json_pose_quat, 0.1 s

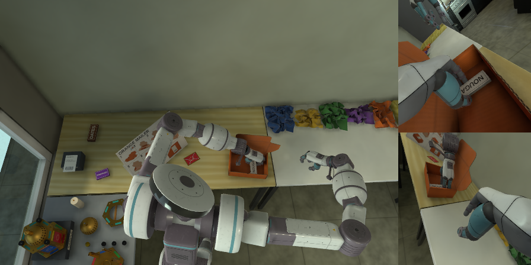R 528 -639 960, 4 8 -100, 61 79 9, 23, tips 22 28 153, 22 88 154, 9 54 93. L 552 -340 824, 8 -2 -100, -5 100 -3, 39, tips 21 -25 153, 29 -85 155, 6 -84 155. Base. Camera -206 -113 2578, 47 8 -88, 15 -99 -1
{"right": {"position": [0.528, -0.639, 0.960], "rotation": [0.009, 0.322, 0.946, 0.045], "gripper": 0.023, "thumb": [0.022, 0.028, 0.153], "index": [0.022, 0.088, 0.154], "middle": [0.009, 0.054, 0.093]}, "left": {"position": [0.552, -0.340, 0.824], "rotation": [0.040, -0.027, 0.999, -0.012], "gripper": 0.039, "thumb": [0.021, -0.025, 0.153], "index": [0.029, -0.085, 0.155], "middle": [0.006, -0.084, 0.155]}, "base": [0.000, 0.000, 0.000]}

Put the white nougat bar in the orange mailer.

{"right": {"middle": [0.009, 0.054, 0.092]}, "left": {"position": [0.552, -0.339, 0.823], "rotation": [0.041, -0.027, 0.999, -0.013], "gripper": 0.050, "thumb": [0.021, -0.020, 0.153], "index": [0.029, -0.092, 0.155], "middle": [0.006, -0.091, 0.155]}}
